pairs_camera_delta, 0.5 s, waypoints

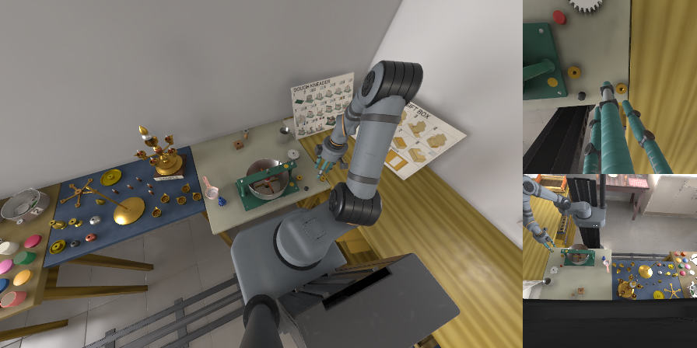R 297 -16 868, -2 54 84, 47 -74 48, 48. Base. Head -22 58. Camera 822, 0 -53 -85

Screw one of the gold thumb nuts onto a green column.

position x=+34 y=+11 z=+26 rotation rx=+0.6 ry=+0.1 rz=-1.3 | base forward=+0 left=+0 turn_left=+0.0 | head pan=+0.1 tilt=-0.2
